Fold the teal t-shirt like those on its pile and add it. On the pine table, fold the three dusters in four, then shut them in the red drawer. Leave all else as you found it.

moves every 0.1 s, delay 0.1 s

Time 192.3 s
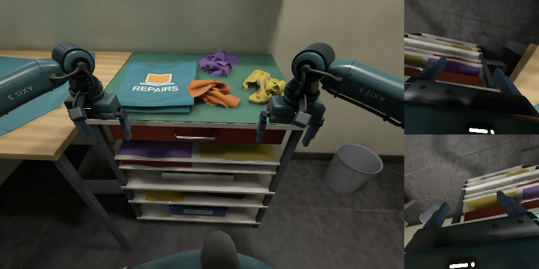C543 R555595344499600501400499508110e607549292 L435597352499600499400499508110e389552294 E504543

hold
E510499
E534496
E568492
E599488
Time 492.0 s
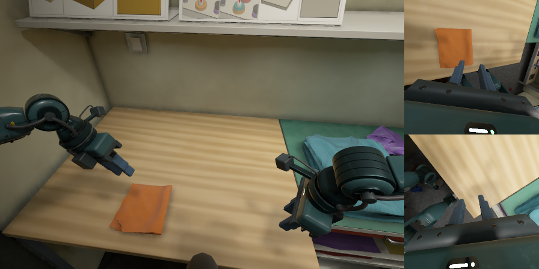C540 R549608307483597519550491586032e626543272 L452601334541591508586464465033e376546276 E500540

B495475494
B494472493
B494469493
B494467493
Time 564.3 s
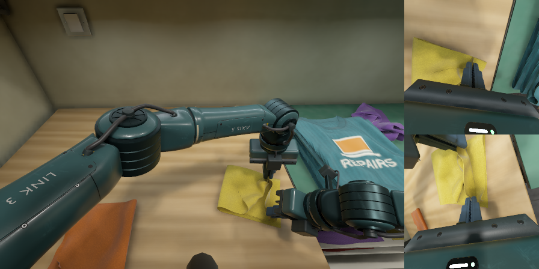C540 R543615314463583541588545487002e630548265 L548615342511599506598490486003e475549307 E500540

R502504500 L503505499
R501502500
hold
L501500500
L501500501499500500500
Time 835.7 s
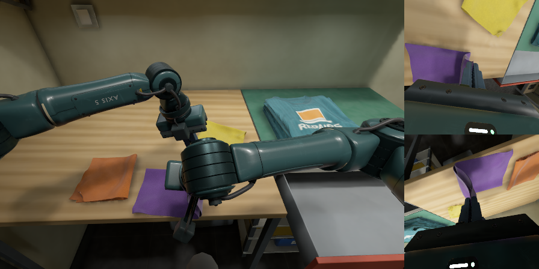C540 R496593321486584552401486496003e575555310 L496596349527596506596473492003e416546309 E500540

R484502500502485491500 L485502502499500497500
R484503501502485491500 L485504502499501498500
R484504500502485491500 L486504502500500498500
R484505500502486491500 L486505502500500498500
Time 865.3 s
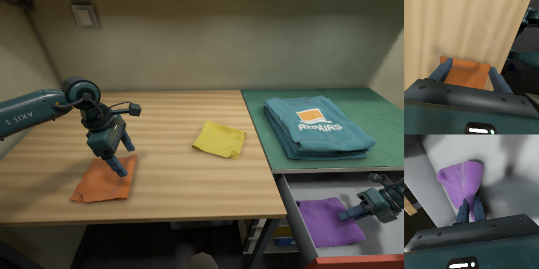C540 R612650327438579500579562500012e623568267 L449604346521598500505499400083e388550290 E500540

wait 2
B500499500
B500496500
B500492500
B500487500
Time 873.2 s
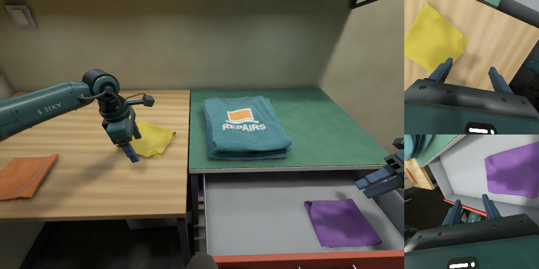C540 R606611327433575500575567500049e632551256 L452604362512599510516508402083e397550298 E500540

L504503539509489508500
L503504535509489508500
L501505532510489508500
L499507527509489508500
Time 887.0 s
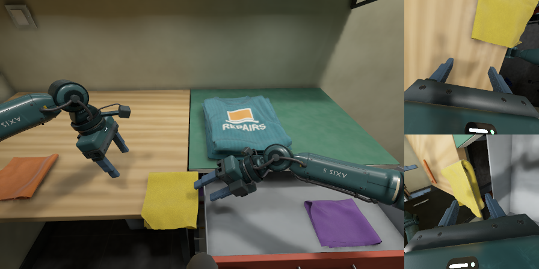C540 R502618331420560500560580499061e605571289 L444604346524597500501500400080e385553286 E500540

R489512500
R489510500501500502500
R489509500
R489506500500500500500
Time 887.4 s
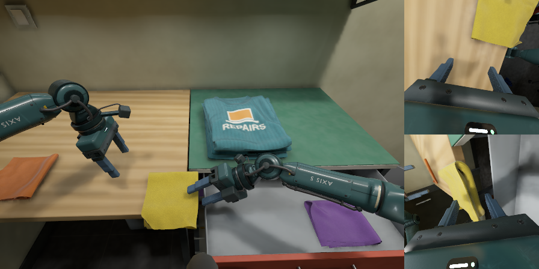C540 R497623331417556500556583500061e601577289 L444604346524597500501500400080e385553286 E500540

R489504500
R489501500
R489500500
R490497500500500501500
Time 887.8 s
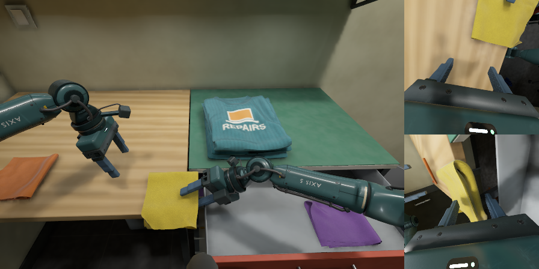C540 R492625331417556500556583500061e598578290 L444604346524597500501500400080e385553286 E500540

R493495500500500502497
R496495500500501502500
R497496500500500502500
R499498500
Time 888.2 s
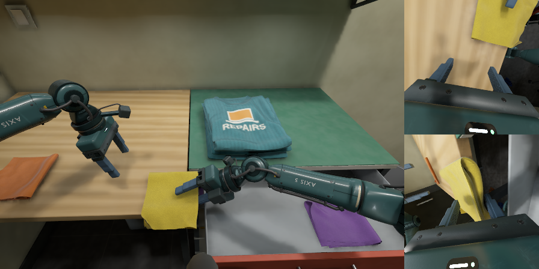C540 R489623331416554500554584499058e596579291 L444604346524597500501500400080e385553286 E500540

hold
hold
R500500500
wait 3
R500499500
R500499500500500500492
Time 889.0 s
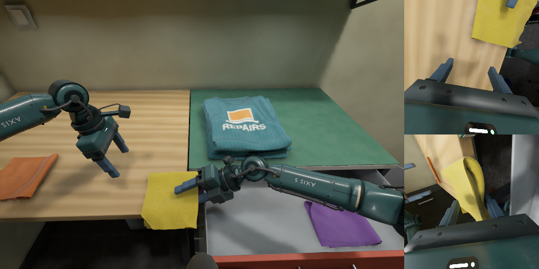C540 R489623331415553500553585500058e596579291 L444604346524597500501500400080e385553286 E500540

R501498500
R501498500500501500491
R501498500
R501499500500500500494
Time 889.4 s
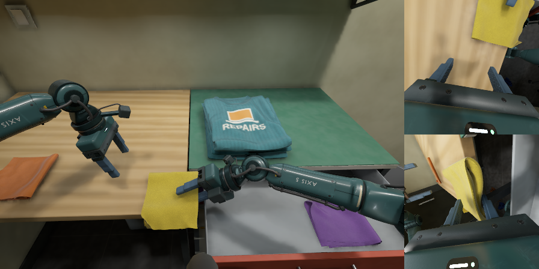C540 R489622331415553501553585499044e596579291 L444604346524597500501500400080e385553286 E500540

R501499501
R501499500500500500495
R502499500
R502499500500500500493
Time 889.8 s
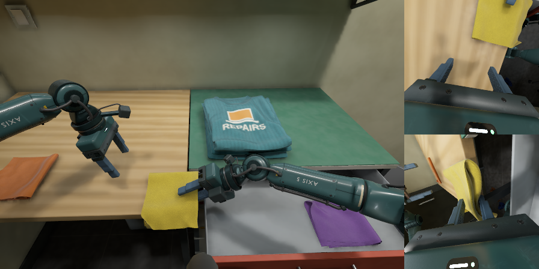C540 R489622331415553500553585499033e597578291 L444604346524597500501500400080e385553286 E500540

hold
R501500500500500500495
R501500500
R501500500500500500492
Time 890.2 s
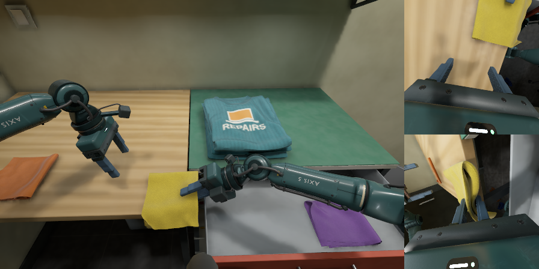C540 R490621331415553501553585499021e597578291 L444604346524597500501500400080e385553286 E500540

R501500500
R501500500500500500496
R501501500
R501502500500500500495
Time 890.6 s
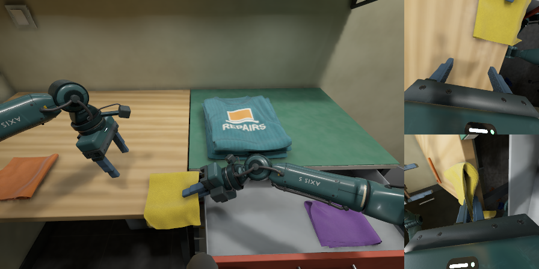C540 R490621331415553501553585500008e598578291 L444604346524597500501500400080e385553286 E500540

R501502500
R501502500
hold
hold
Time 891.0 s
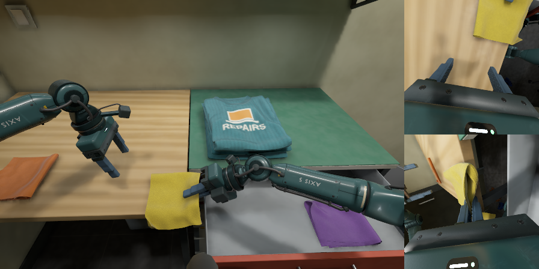C540 R491622331415553501553585500005e598578291 L444604346524597500501500400080e385553286 E500540

hold
hold
R501501500
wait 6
R503501500
R507501500
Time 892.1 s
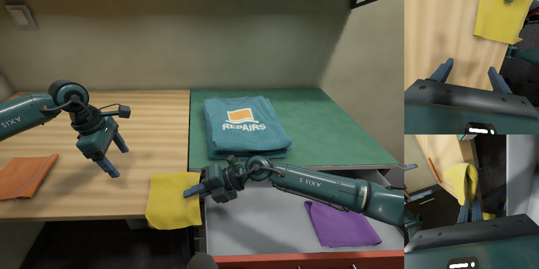C540 R491622331415553501553585500005e598579290 L444604346524597500501500400080e385553286 E500540

R513502500
R519502500500500499500
R521502500
R520501500
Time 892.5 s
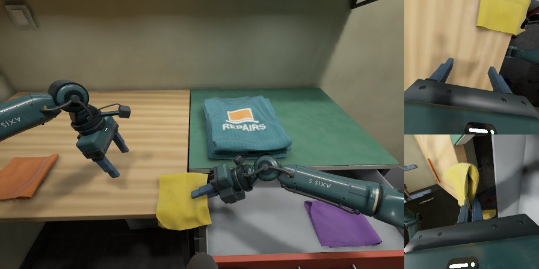C540 R497623331415553501553585499005e601578288 L444604346524597500501500400080e385553286 E500540

R519501500500500499500
R518502500
R518503499500500499500
R518505499500500498500
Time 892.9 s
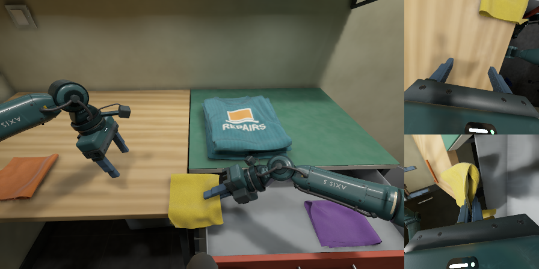C540 R506624331416555501555584500005e606577284 L444604346524597500501500400080e385553286 E500540

R517508499500500497500
R517511499500499497500
R516513498500500497500
R515514498500500497500
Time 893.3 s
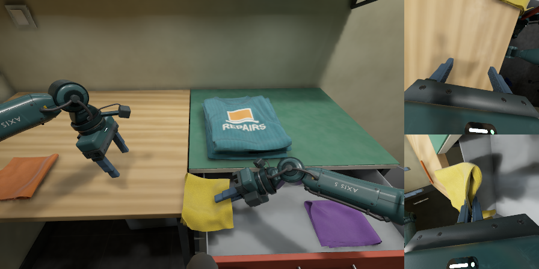C540 R514627330418558500558582500005e610576281 L444604346524597500501500400080e385553286 E500540

R515514498500500497500
R516514499500500497500
R515515499500500496500
R514516498500500495500
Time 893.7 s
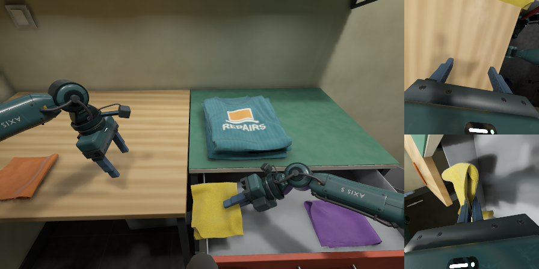C540 R520634329421562501562579500005e612576278 L444604346524597500501500400080e385553286 E500540

R514516498500500495500
R514515499500500495500
R514514499500500495500
R515514499500500496500
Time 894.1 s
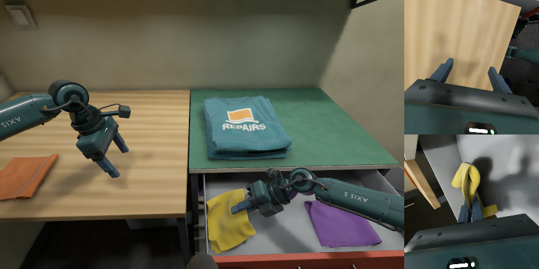C540 R527641329426567500567574500005e613576277 L444604346524597500501500400080e385553286 E500540

R516514499500500495500
R517513499500500494500
R517512499500500494500
R518512499500500495500
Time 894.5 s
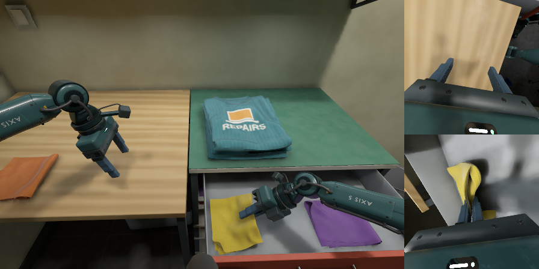C540 R534647328431573500573569500005e614576276 L444604346524597500501500400080e385553286 E500540

R519509500500500495500
R519506500500500495500
R518503500
R519502500500500498500
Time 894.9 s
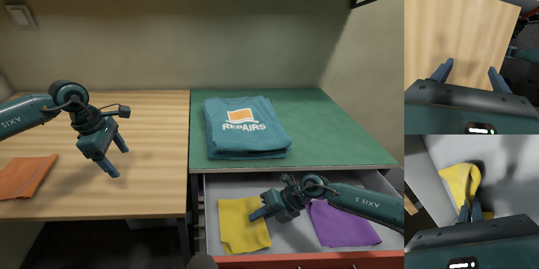C540 R542650328437577500577563500005e616575275 L444604346524597500501500400080e385553286 E500540

R519501500
R520500500
R520500500
R520500501
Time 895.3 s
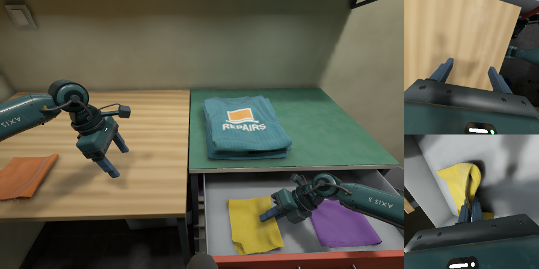C540 R551650328438578500578562500005e619573272 L444604346524597500501500400080e385553286 E500540

R520501500500500499500
R519501500
R520500500
R520500500
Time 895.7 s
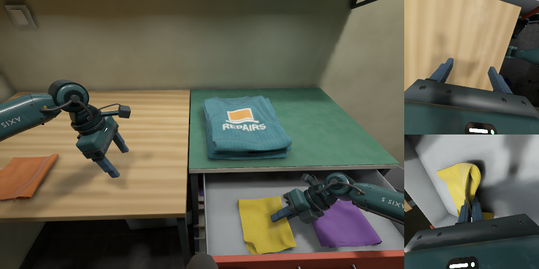C540 R560651328438579500579562500005e621571269 L444604346524597500501500400080e385553286 E500540

R519500501
R519500500
R519500500
R519500500
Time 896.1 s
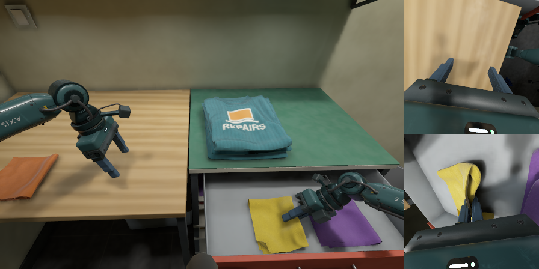C540 R568650328438579500579562500005e623570267 L444604346524597500501500400080e385553286 E500540

R520500500e503495498
R519500500e503494498
R514500501
R508501500
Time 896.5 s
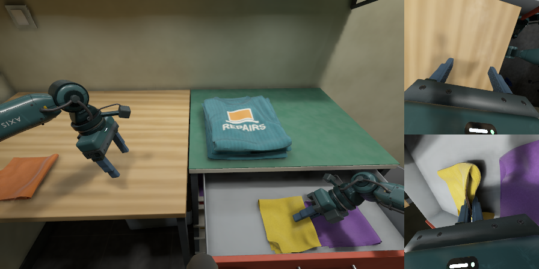C540 R577650328438579500579562500005e624569266 L444605346524597500501500400080e385553286 E500540

hold
R501500500
hold
hold
R499500500500500498500
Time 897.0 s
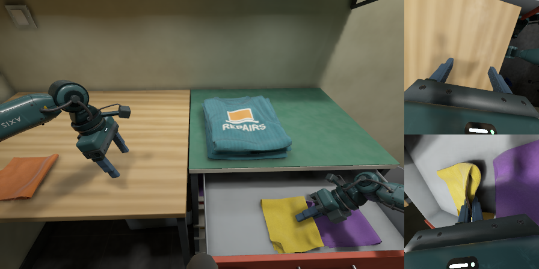C540 R578651328438579500579562500005e624569265 L444605346524597500501500400080e385553286 E500540

R498500500500500496500
R498501500500500493500
R497501500500500491500
R498501500500500489500
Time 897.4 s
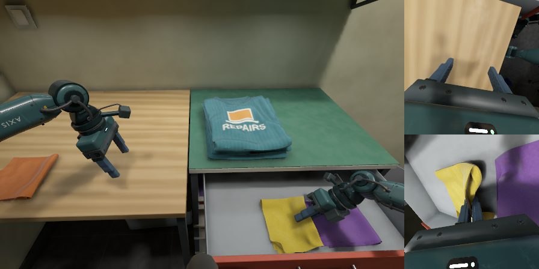C540 R577651328445583500583555500005e624567266 L444605346524597500501500400080e385553286 E500540

R499501501500500489510
R500501500500501493503
R500500500500500496504
R500500500
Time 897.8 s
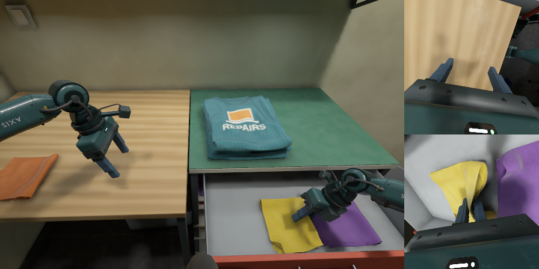C540 R577651328456590500590544499009e624565267 L444605346524597500501500400080e385553286 E500540

R499500500500500499516
hold
R501500500500500499503
R501500500500500498500
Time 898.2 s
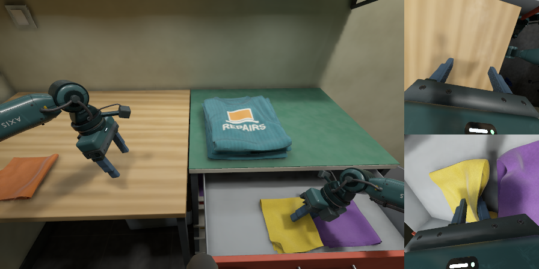C540 R576651328457590500590543500027e624565268 L444605346524597500501500400080e385553286 E500540

R501499500500500497500
R503496500500500497500
R505494500500500496500
R506492500500500496500
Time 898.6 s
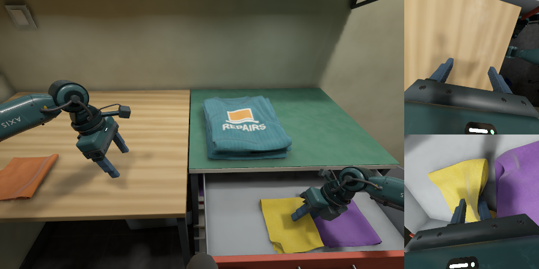C540 R577650328461592500592539500027e624564268 L444605346524597500501500400080e385553286 E500540

R506490500500500496500
R506489500500500496500
R506488500500500496500
R504486500500500497500
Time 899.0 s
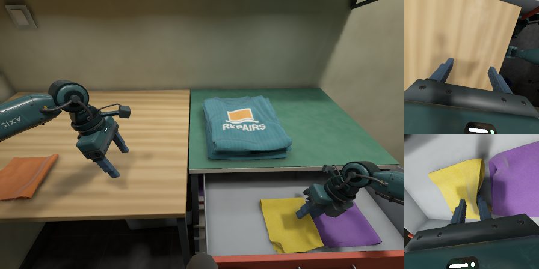C540 R580646328467595501595533500027e626562267 L444605346524597500501500400080e385553286 E500540

R503484500499500499503
R503479501500500501500
R502475500500500503503
R500472499500500504500
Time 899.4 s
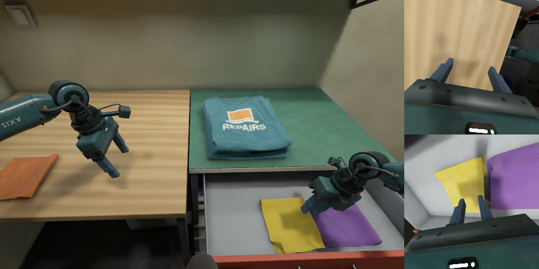C540 R582637328468595501595532499032e628558265 L444605346524597500501500400080e385553286 E500540

R500471500500500505505
R498472501499500506500
R496475501499500508505
R492476500500500510500
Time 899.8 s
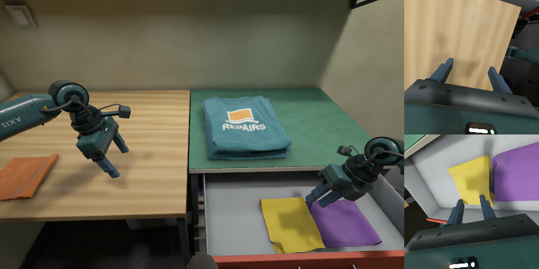C540 R581625328460592500592540499041e630554262 L444605346524597500501500400080e385553286 E500540

R487477500500500510505
R483478500500500510500
R481479501500500510500
R485485500500500508500
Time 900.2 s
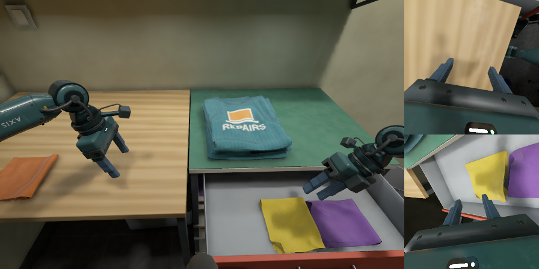C540 R575615328447585501585553499047e631553260 L444605346524597500501500400080e385553286 E500540

R490491500500500505500
R495496500500500503500
hold
R500500500
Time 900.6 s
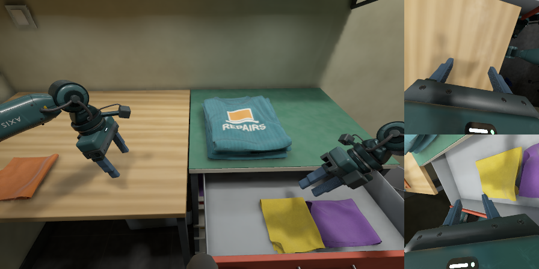C540 R571611328441581501581559500047e631552260 L444605346524597500501500400080e385553286 E500540

hold
L499500500
R497500500 L494500500
R493500500500500500503 L486500501
R487499500500500501500 L472501502500499501500
R481498501500500502500 L461501502499498501500
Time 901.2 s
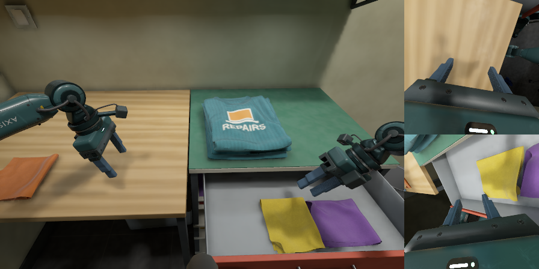C540 R570611328441581501581559499050e630553261 L441605346524597500501500400080e384553285 E500540

R478498501500500502500 L457501501499498501500
R477499500500499502500 L457502502500499502503e489494485
R476499500500500503500e496501510 L457502502500499502500e491493487
R474498501 L457502502500499502500
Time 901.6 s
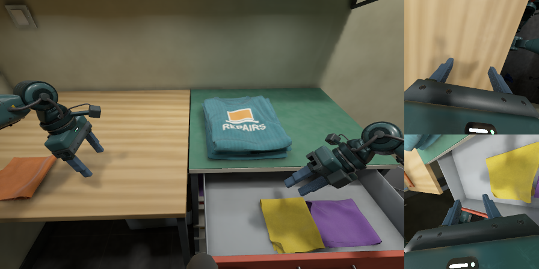C540 R561610328439579500579561500050e629555264 L423605347522598500504499400083e379551279 E500540

R473498501500500502500 L457502502500498501500
R473499500500499502503 L457503502500498501500
R472499500500500503500 L457503502500499502500
R471499500500500503500 L456504502500499502503
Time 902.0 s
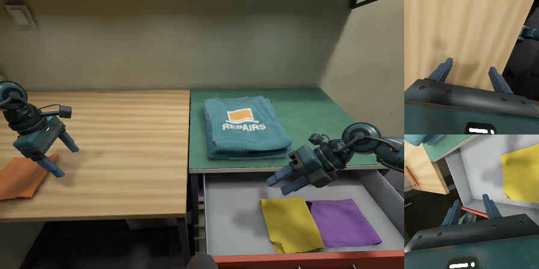C540 R549610329436577500577564500052e626556269 L404606348521598501506499400083e376549274 E500540

R468499500500500503500 L453505503500498502500
R466499501500500503500 L453507503500498502500
R465499501500500503500 L455509502500498502500
R466499500500500503500 L458511502500498502500
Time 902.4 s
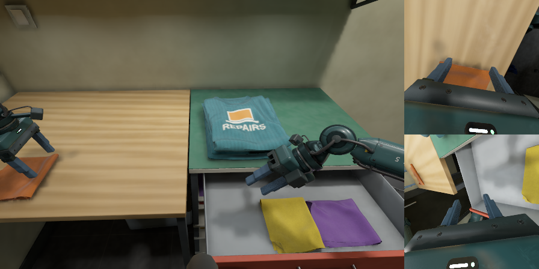C540 R535609329432574500574568500053e622559275 L383608349518598501508499400086e376550274 E500540

R468498500 L467513501500499502500
R471499501500500501503 L477515500
R476500501500500501500 L486516501
R482500500 L492516501
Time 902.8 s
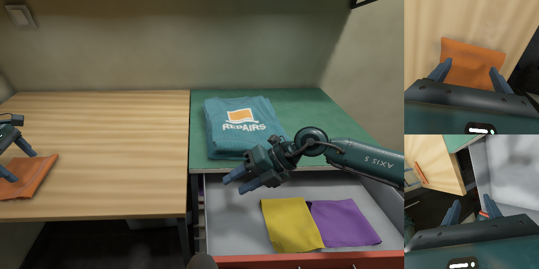C540 R520609329430571500571570500053e616562283 L368614349517599501510499400086e378551276 E500540

R487500500 L497515500500500501500
R491500500 L499512500
R494500500 L500510500
R496500500 L500508500
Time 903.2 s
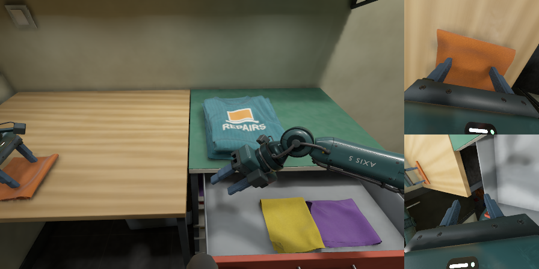C540 R514609329430571500571570500056e612564286 L366620349516599501510499400086e379554278 E500540

L500505500
hold
hold
L504502500
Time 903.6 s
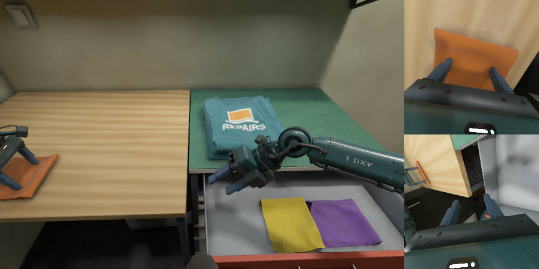C540 R513609330429571500571571500056e611564287 L366622349516599501510499400087e380555278 E500540

L508502499
L515502498500500499500
L522502497500501499500
L525501497500501499500
